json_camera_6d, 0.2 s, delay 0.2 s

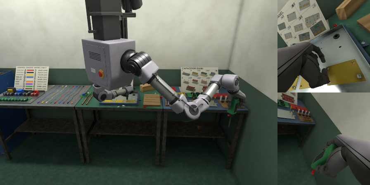R 598 87 1120, 1 91 40, 86 -21 46, 35, tips 16 21 124, 23 71 126, 5 71 125, -13 69 121, -32 65 109. L -122 63 1794, 2 91 41, 23 39 -89, 8, tips 16 -30 108, 22 -63 110, 5 -44 73, -11 -40 65, -27 -38 59. Base. Camera 1599, -1 -92 -40
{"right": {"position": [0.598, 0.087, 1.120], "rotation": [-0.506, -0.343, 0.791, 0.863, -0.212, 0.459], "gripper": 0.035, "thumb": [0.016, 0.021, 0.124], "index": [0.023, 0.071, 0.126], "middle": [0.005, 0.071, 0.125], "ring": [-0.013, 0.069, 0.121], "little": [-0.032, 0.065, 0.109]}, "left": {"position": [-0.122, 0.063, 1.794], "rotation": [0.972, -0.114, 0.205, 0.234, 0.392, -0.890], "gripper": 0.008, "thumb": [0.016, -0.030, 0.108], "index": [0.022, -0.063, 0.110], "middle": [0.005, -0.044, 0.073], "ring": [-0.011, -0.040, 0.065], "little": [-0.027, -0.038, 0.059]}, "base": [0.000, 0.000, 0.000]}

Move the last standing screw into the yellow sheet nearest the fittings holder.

{"right": {"position": [0.598, 0.086, 1.120], "rotation": [-0.506, -0.343, 0.792, 0.863, -0.212, 0.459], "gripper": 0.021, "thumb": [0.021, 0.065, 0.105], "index": [0.021, 0.046, 0.117], "middle": [0.005, 0.056, 0.120], "ring": [-0.012, 0.062, 0.119], "little": [-0.032, 0.065, 0.109]}, "left": {"position": [-0.122, 0.053, 1.789], "rotation": [0.972, -0.114, 0.205, 0.233, 0.392, -0.890], "gripper": 0.009, "thumb": [0.015, -0.029, 0.108], "index": [0.023, -0.062, 0.110], "middle": [0.005, -0.044, 0.074], "ring": [-0.011, -0.040, 0.066], "little": [-0.027, -0.037, 0.059]}, "base": [0.000, 0.000, 0.000]}
